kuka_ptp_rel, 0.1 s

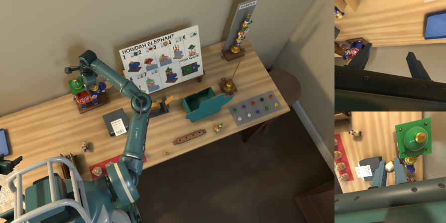R joints 100 39 -90 67 -70 92 120, 565 -229 1052, -2 28 -96, 100 0 -2, 17. L joints 131 74 -130 138 79 -52 -147, 401 210 1005, 48 -32 -82, 56 83 0, 76. Torso joints 381. Base. Camera -172 -271 2325, 32 -18 -93, -45 -89 2

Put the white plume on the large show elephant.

R: PTP_REL {A1 -1.26, A2 -2.42, A3 -0.20, A4 -6.49, A5 -0.47, A6 -0.20, A7 -3.88}
R: GRIP(8.7)
L: PTP_REL {A1 0.01, A2 -0.02, A3 0.01, A4 0.03, A5 -0.02, A6 -0.01, A7 0.05}
